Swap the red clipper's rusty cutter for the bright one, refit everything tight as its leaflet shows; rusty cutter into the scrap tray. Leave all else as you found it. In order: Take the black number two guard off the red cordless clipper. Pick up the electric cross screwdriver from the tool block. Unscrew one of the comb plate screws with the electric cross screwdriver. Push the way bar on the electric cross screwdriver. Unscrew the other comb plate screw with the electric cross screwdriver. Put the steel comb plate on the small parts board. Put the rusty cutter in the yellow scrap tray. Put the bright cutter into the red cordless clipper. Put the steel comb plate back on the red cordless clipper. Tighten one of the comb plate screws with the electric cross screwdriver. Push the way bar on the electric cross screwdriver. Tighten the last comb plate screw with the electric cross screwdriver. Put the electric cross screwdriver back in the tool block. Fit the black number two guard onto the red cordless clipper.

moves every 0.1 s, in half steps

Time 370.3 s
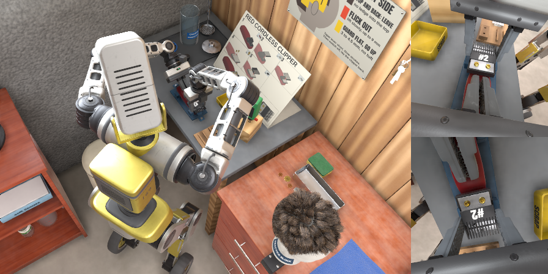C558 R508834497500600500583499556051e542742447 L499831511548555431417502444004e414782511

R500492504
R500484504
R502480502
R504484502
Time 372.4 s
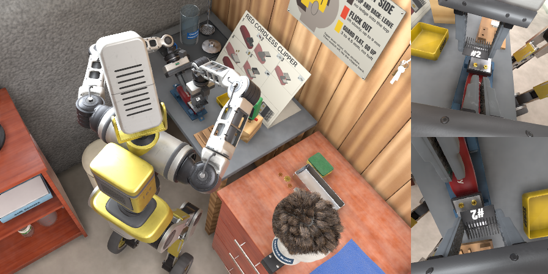C558 R511829502500600500583500556051e543742446 L496824515546557432417500444005e412778512

R543506582 L459450560
R543520582e474576528 L463464552e502476502
R536536568e467584526 L474476536
R522556539e475576517 L489488519
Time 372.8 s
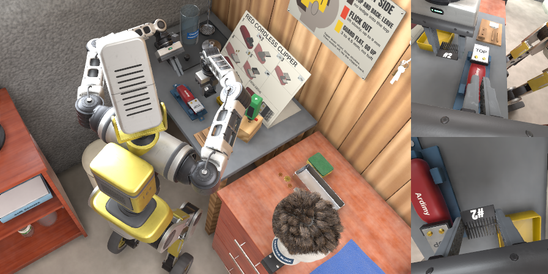C558 R520833519500600499583501556051e537758452 L488816526546557432418500443005e412774513

R509568516e484562509 L496496506
R502554504e490542505
R500532500
R498514500
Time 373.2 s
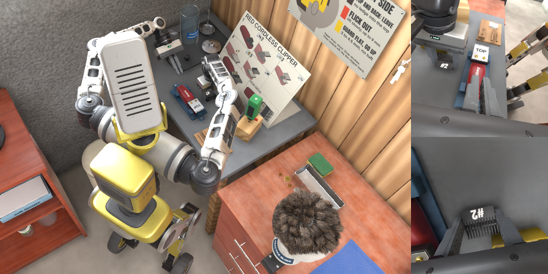C558 R521844521500600500583500556051e535768453 L488815527546557432417500444005e413773513

hold
R500504500
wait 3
L500502500
hold
L500502502
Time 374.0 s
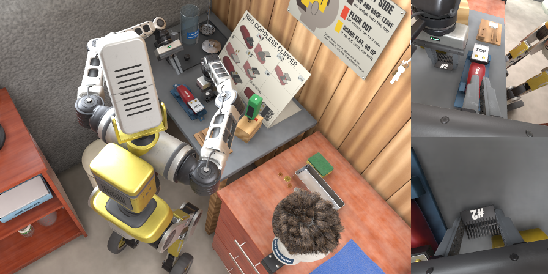C558 R521844521500600500583499556051e535768453 L488815526546557432417500444005e412774513

hold
L502502500
hold
R500500500
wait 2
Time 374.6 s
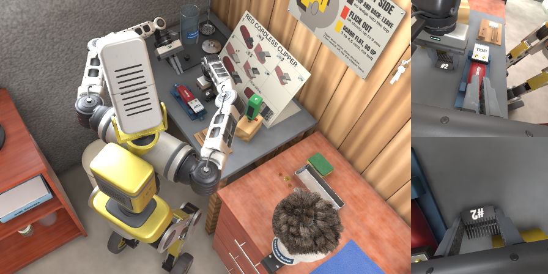C558 R521844521500600500583500556051e535768453 L488815526546557432417500444005e413774513

hold
R500500500500500500514
hold
hold
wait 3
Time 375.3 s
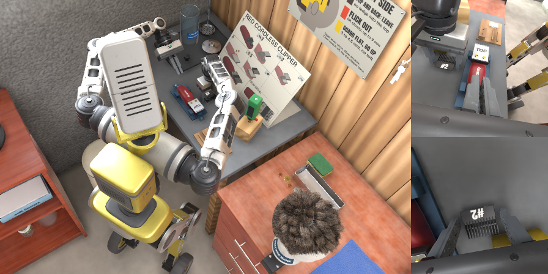C558 R521844521500600500583500556065e535768453 L488815527546557432417500444005e413774513

R500492500
R500472500
R504454496500494500508
R508452492500482500500
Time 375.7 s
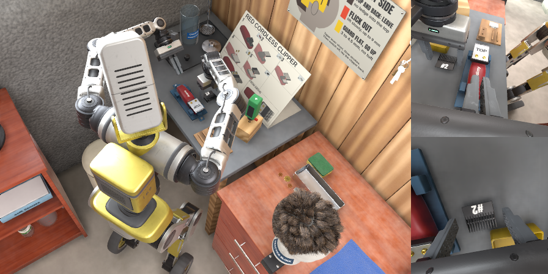C558 R521839521500600500581499558073e536764453 L488815527546557432417500444005e413774513

R511456487498472500500
R515458485498466500500
R515460485500464500500
R515462483500464500500
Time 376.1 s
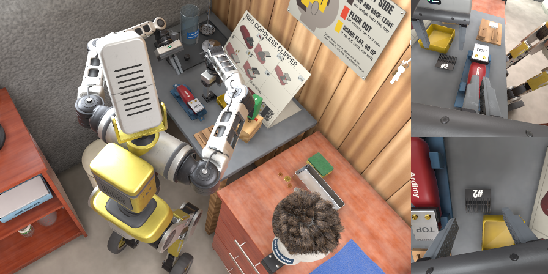C558 R524829518501600500565500576073e542756450 L488815527546557432417500444005e413774513

R515462483500464500500
R515462485500464500500
R515464483498464500500
R515462483498464500500
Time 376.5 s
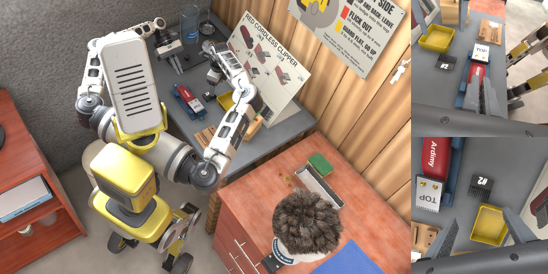C558 R527820514501600500541500591073e548751446 L488815527546557432417500444005e413774513

R515462485500464500500
R517462485500464500500
R515464483498464500500
R515462483498464500500
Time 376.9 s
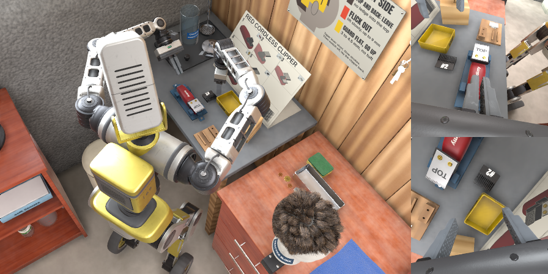C558 R531812510501600500514500599073e553746442 L488815526546557432417500444005e413774513

R515462485500464500500
R517462485500464500500
R515462483498464500500
R515462483498464500500e511480483
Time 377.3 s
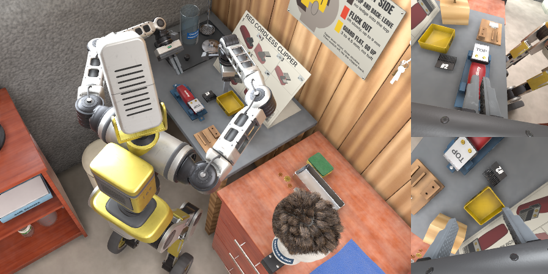C558 R534803507501600500486500599073e557743438 L488815527546557432417500444005e413774513

R515462485500464500500e511478481
R515462485500466500500
R515462483500464500500
R515464483500464500500
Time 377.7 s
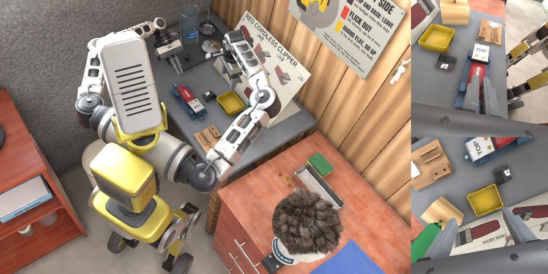C558 R538795503501600500459500591073e559738434 L488816527546557432417500444005e413774513

R517462483498464500500
R521462479498464500500
R528464470500466500500
R547468451500470500500
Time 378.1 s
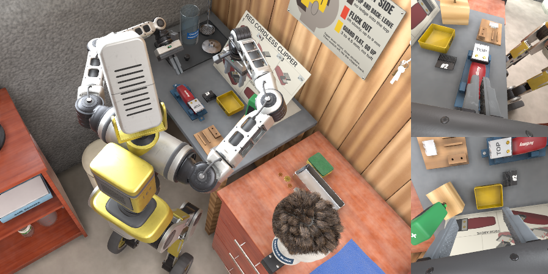C558 R542786498500600500435500576073e563736429 L488816527546557432417500444005e413774513

R564476434500478500500
R572488426500488500500e552494425
R568496428
R555498443
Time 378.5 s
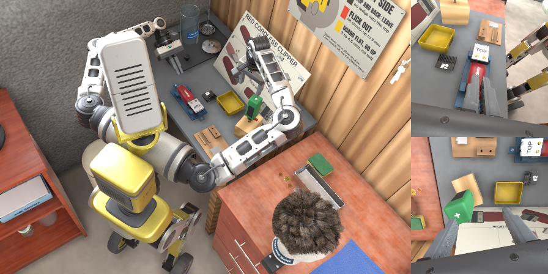C558 R557783483501600501427500569073e575735413 L488815526546557432417500444005e413774513

R538500462498500500500
R517500481
R504500496
hold
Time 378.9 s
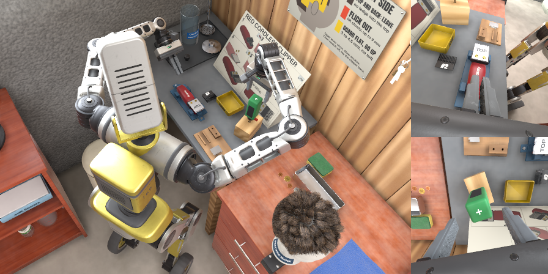C558 R562783477500600500427500568073e578736407 L488816526546557432417500444005e413774513

hold
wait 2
R500498498
R498498496
hold
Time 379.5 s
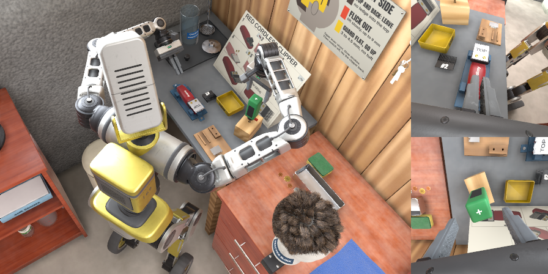C558 R562783477500600500427500569073e578736407 L488816527546557432417500444005e413774513

R500500500
hold
hold
R500502500500494500500
R500504500500486500500
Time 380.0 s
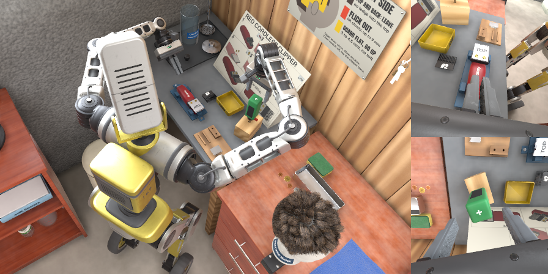C558 R562783477500600500425500566073e578736407 L488815527546557432417500444005e413774513

R500510500500484500500
R500518500500486500500
R500536500500490500500
R500556500
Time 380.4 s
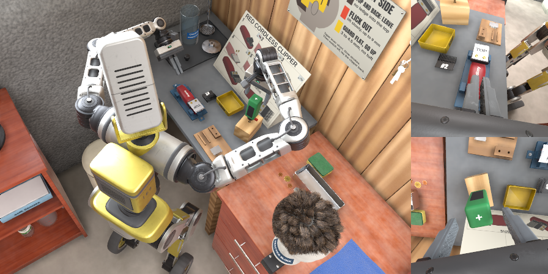C558 R562789477500600500419500559073e579739407 L488815526546557432417500444005e413774513

R500566500
R500566500e508520500
R500560500e506516500
R500550500
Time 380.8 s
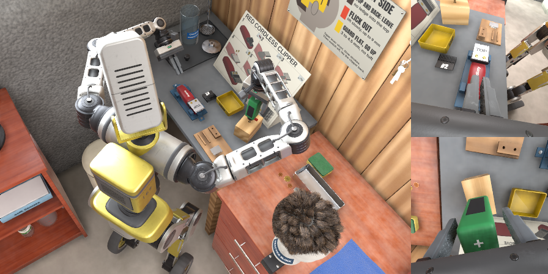C558 R562803477500600500419500559073e580743407 L488815527546557432417500444005e413774513

R500534500
hold
hold
hold
hold
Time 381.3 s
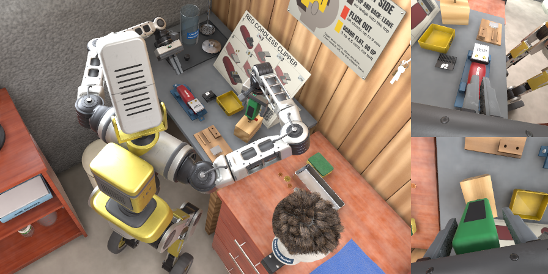C558 R562806477500600500419500559073e581745408 L488816527546557432417500444005e413774513

R500500500500500500460
R500500500500500500460
R500500500500500500460
R500500500500500500490
R500494500500500500490
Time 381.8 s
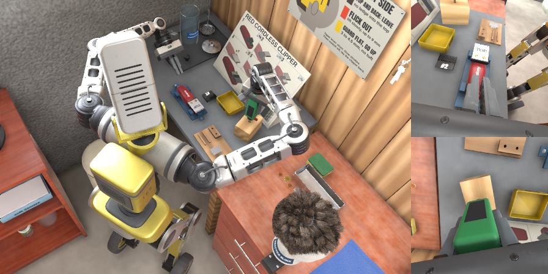C558 R562806477500600500419500559042e581745408 L488816527546557432417500444005e413774513

R500472500500500500490
R500446500
R500424500
R500414500 L502498496500500500540
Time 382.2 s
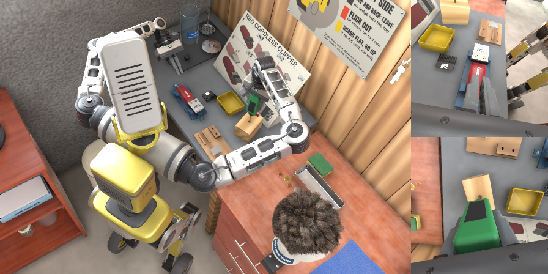C558 R562796477500600500419500559042e580742407 L488815527546557432417500444005e413774513

R498418502500502500500 L511490485500500500540
R492436502500510500500e484468503 L524480473500500500540
R484466507500520500500 L542472458500500500531
R479488511500528500500 L549468449
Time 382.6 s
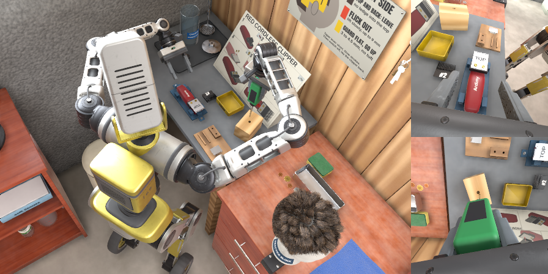C558 R560782478500600500424500565042e577736408 L494812520546557432417500444076e412772513

R477498513500534500500 L542472458
R475500513500536500500 L526480472
R473500514500534500500 L511490487
R473500512500534500500
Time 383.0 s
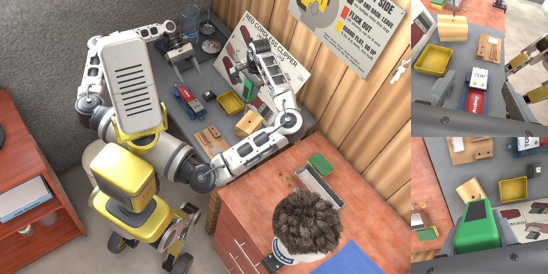C558 R555783481500600500444500583042e574734412 L500807514546557432417500444076e414771513

R475500511500536500500
R475500511500534500500
R475500513500534500500e485488515
R473500514502536500500e483486515
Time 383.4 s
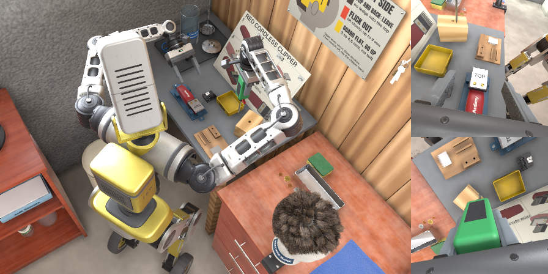C558 R549783484500600500468501595042e571732415 L500807514546557432417500444076e414771513

R473500514502536500500e483488515 Le500492500
R475498511500534500500e483490517
R475498511500534500500e483490517
R475500511500534500500e483492517
